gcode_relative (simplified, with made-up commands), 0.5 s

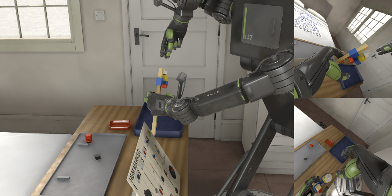R 320 -234 404, 33 7 -94, -43 -88 -22, 55, tips 15 12 124, 24 82 125, 6 82 125, -10 40 66, -21 39 59. L 403 -152 275, -70 -67 -23, -69 72 -1, 54, tips 15 -13 124, 24 -81 125, 7 -81 125, -10 -40 66, -21 -39 59. Base. Camera 1097 785 712, -52 -78 -35, -83 56 -3

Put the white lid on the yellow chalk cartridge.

T1 G91 G1 X0.0 Y0.0 Z0.0 A0.0 B0.0 C0.0 S54.9
T2 G91 G1 X24.4 Y8.8 Z0.6 A0.0 B0.0 C0.0 S53.4
